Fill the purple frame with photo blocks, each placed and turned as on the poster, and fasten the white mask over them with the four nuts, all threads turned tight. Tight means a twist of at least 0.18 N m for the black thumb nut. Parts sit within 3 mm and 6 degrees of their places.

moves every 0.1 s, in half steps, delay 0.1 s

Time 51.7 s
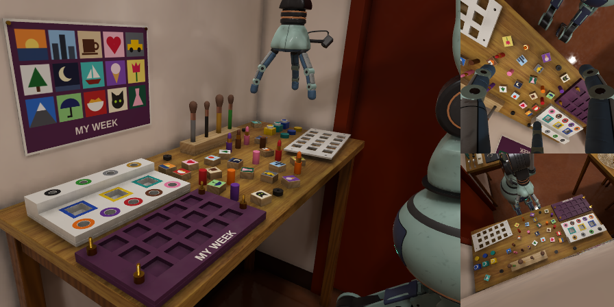C521 R537535464501600499459500409142t500418647i571541647m429541647e605439423

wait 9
Rt500501500i499500500m501500500
R502504504500498500500t500512500i490494500m510494500
R504506508500496500500
R507510510500494500500t500511500i491495500m509495500
R509512512500492500500t500507499i491495499m509495499
R509512514500492500500t500506500i491495500m509495500
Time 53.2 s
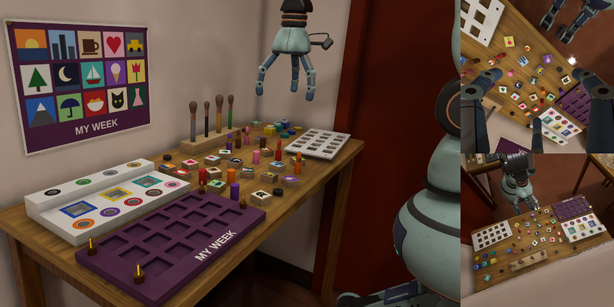C521 R538537466501600499462500408122t500431647i560535647m440535647e605439423

R508512516500490500500t500505500i491495500m509495500
R508514516500490500500t500506500i490494500m510494500
R511516518501490498500t500507500i490494500m510494500
R513516519501488498500t500508500i490494500m510494500
R513518519500488500500t500508500i490494500m510494500
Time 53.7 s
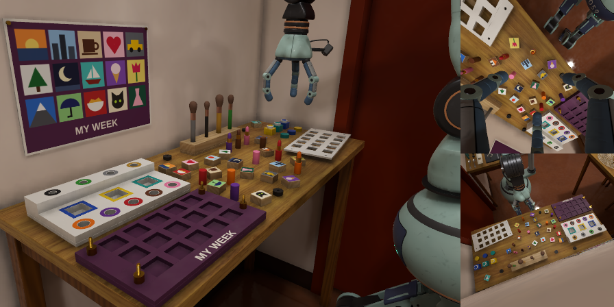C521 R541541471501600499471500404094t500441647i546526647m454526647e603439425

R513518519502488501500t500508500i490494500m510494500
R513518519502488501500t500508500i490494500m510494500
R513518522500488500500t500508500i490494500m510494500
R513520522500486500500t500511500i495497500m505497500
R513520522501486498500t500512500i495497500m505497500
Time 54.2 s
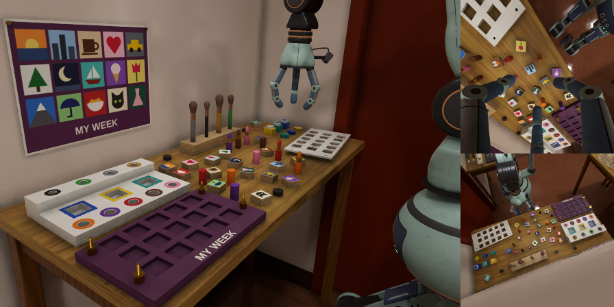C521 R544546476501600499483499401064t500453647i532518647m468518647e601440427

R513520522501486498500t500512500
R515520523500486500500t500504499i492496498m508496498
R515520523500486500500t500512496i482490493m518490493
R516520522500486500500t500503500i501500500m499500500
R515520521502488501500
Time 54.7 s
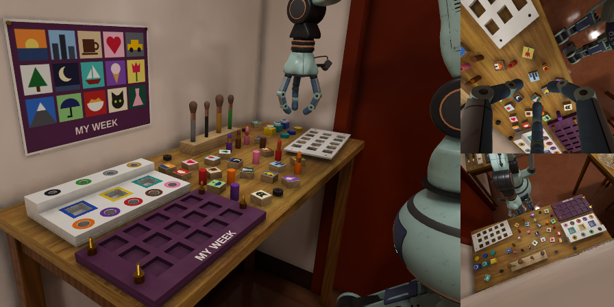C521 R548551483501600499496499400035t500468645i520511644m480511644e598441430

R513518522503488500500t500497502i510506503m490506503
R512518521501488498500
R512518521500488500500
R512518521500488500500
R513518519500488500500
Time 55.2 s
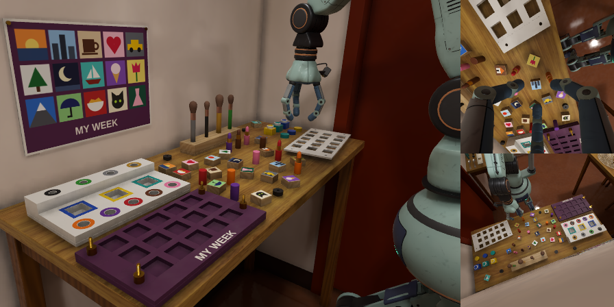C521 R552557489501600500508499400049t500467647i528517646m472517646e595442434

R511516518500488500500
R511514515503490500500
R511514515503492500500
R509512514500492500500
R508510513500492500500
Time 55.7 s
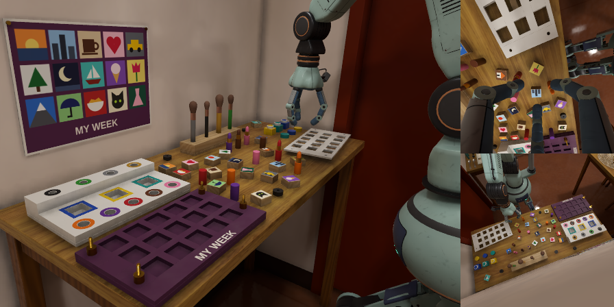C521 R555561493501600500518500402050t500467647i529517646m471517646e593444438

R506510512500492500500
R506508509500494500500
hold
hold
hold
R495498511500516500500
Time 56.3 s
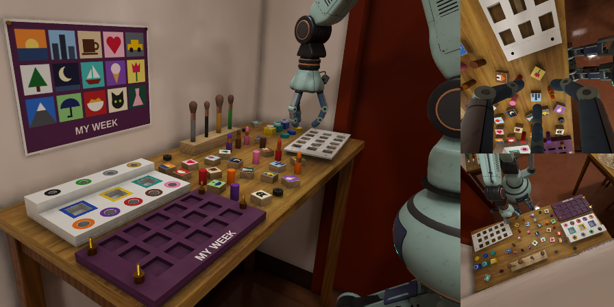C521 R556563496501600500523500403050t500467647i529517646m471517646e592445440

R488496526500534500500
R484496535500552500500
R480496540500566500500
R480498540500574500500
R482500539500576500500
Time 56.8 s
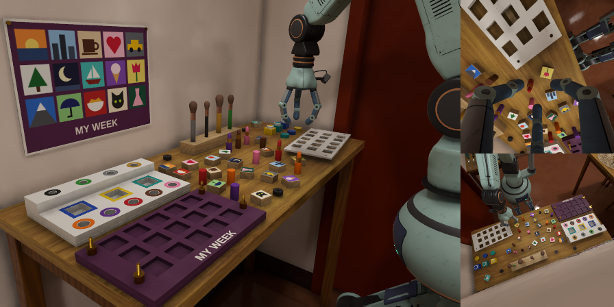C521 R552562503501600500485500401050t500467647i529517646m471517646e589447445

R483500537499576502500
R484498535500576503500
R484500535500576500500
R482500534500576500500
R484500533500576500500
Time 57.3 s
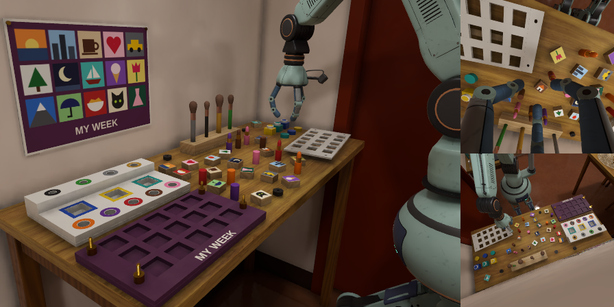C521 R547561513501600499423500436050t500467647i529517646m471517646e585451452

R485500531500574500500
R485500534502576501500
R486500532500576503500
R486500532500576503500
R485502531500576500500
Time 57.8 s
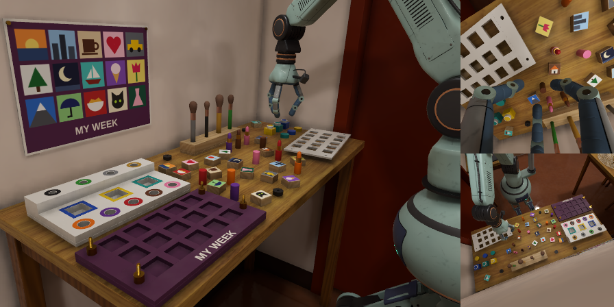C521 R543561522500600499400500503050t500467647i529517646m471517646e582456458

R484502533500576500500
R484502533499576502500
R485504534500576503500
R486506532502576501500
R485510531500576500500
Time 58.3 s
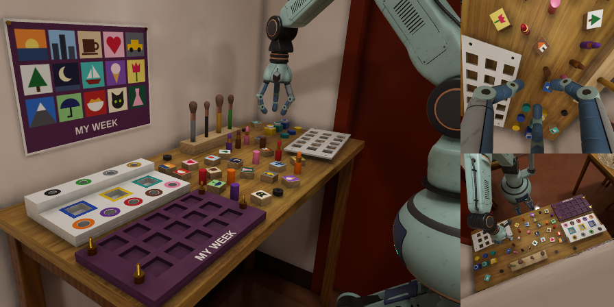C521 R538562531499600499428500569050t500467647i529517646m471517646e579461465

R484512533499576502500
R484516533499574502500
R485520531500574500500
R486528529502576501500
R488534526502576501500
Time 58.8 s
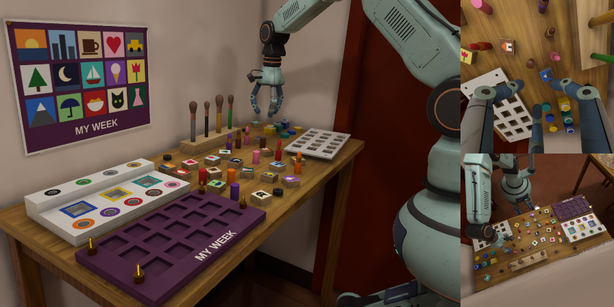C521 R534566540499600499491501600050t500467647i529517646m471517646e576469472

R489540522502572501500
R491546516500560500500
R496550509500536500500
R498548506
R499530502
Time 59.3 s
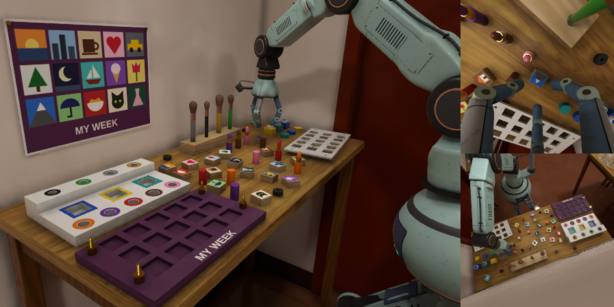C521 R531578545500600500547500588050t500467647i529517646m471517646e572478478

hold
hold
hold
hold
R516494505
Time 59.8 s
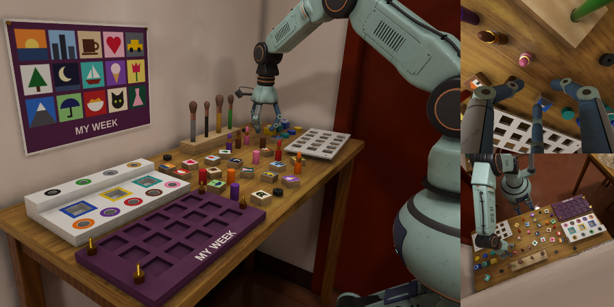C521 R531581545500600501548500588050t500467647i529517646m471517646e572479479

R533490509500502500500
R547492514500504500500
R554500515500504500500
R548504513500504500500
R536506509
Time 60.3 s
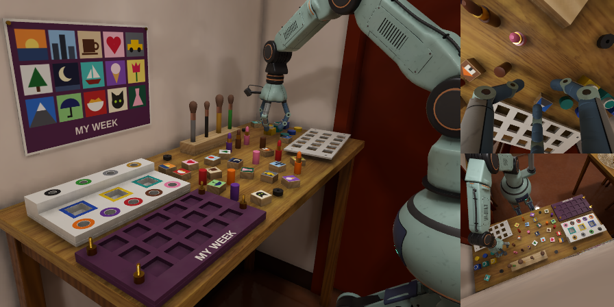C521 R540580548499600501549500587050t500467647i529517646m471517646e576477480

R518506506
hold
hold
hold
R504496501500516500500
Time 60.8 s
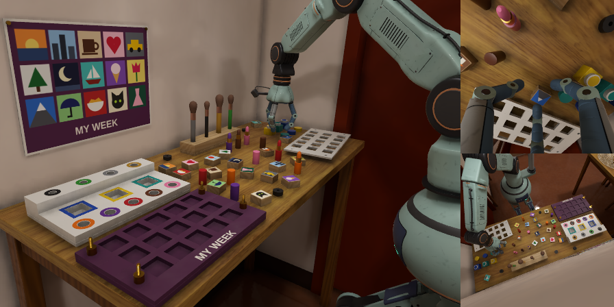C521 R545581549499600501550500586050t500467647i529517646m471517646e578476481

R509494502500534500500
R512494501500550500500
R513496502499564502500
R513498502499572502500
R513500502500574500500
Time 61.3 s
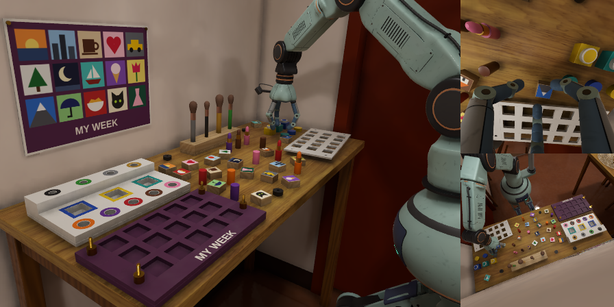C521 R548580550499600501582500557050t500467647i529517646m471517646e579475480

R512500504500574500500
R512500504500574500500
R513500502500574500500
R513502502500574500500
R512502504500570500500
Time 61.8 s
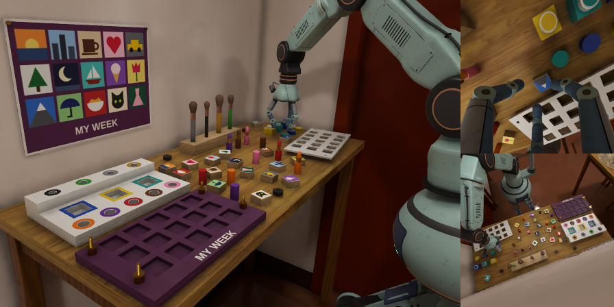C521 R551580551500600501600500497050t500467647i529517646m471517646e580475481

R510504503500562500500
R509506502500548500500
R509506502500534500500
R504504501500516500500
R500502500500504500500
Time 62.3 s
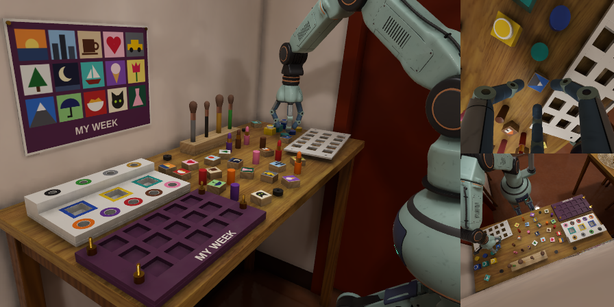C521 R554581552501600501584500446050t500467647i529517646m471517646e581475481

R500500500
hold
R500502500t500501500i499499500m501499500
R502512501499500502500
R502522501
R500530503500500503500
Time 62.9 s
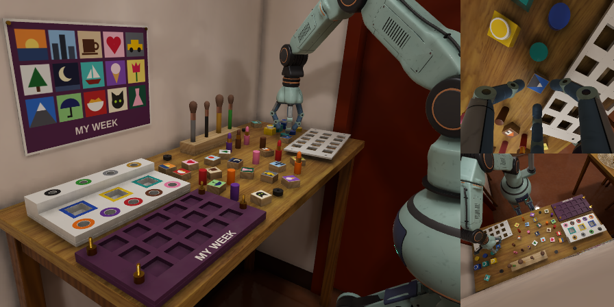C521 R554583552500600500584500445048t500468647i528516646m472516646e581475482

R500534503
R502530501
R500522500i501500500m499500500
R498512499
hold
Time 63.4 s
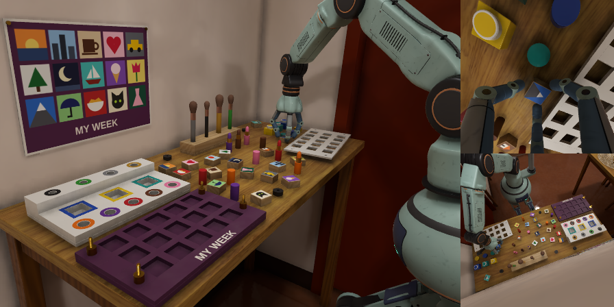C521 R554590552499600500584501445048t500468647i528516646m472516646e580479484

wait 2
Rt500510500i490495500m510495500
Rt500503499i496498499m504498499
Rt500504500i497499500m503499500
Rt500503500i499500500m501500500
Rt500505500i494497499m506497499
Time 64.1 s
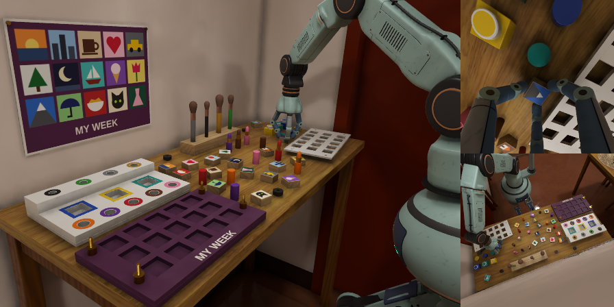C521 R554591552499600500584501445040t500473646i525514646m475514646e580479485

Rt500505499i492496498m508496498
Rt500504498i492496497m508496497
Rt500504498
R500494500
R500482500i493497498m507497498
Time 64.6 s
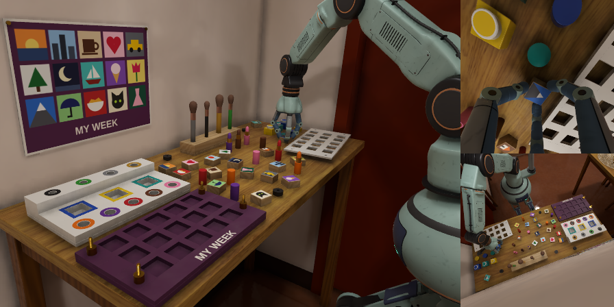C521 R554591552499600500584501445036t500476646i524513646m476513646e580479485

R498460496
R494434488500498500500
R484424464498488499500
R471428432498472499500
R458448405500460500500
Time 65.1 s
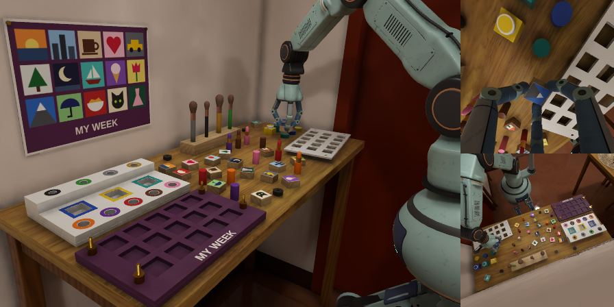C521 R552578548499600500586501449036t500476646i524513647m476513647e581471478

R453472391500454500500
R450490386498452499500
R451498385498450499500
R449500383498448499500
R449500383497446500500
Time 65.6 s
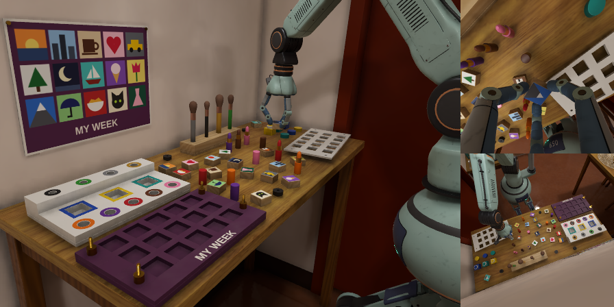C521 R541570519500600501599500489036t500476646i524513647m476513647e580457459

R449500383497444500500
R450500386500442500500
R449500383500442500500
R451500385497442500500
R451502385497440500500
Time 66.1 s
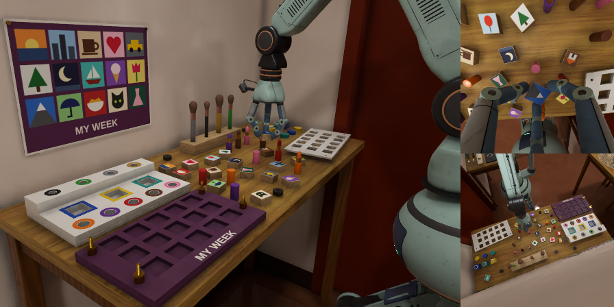C521 R527570487500600501591500542036t500476646i524513647m476513647e579451444

R450502386498438499500
R446500384498438499500
R448500382497438500500
R450500386499438502500
R450500386499438502500
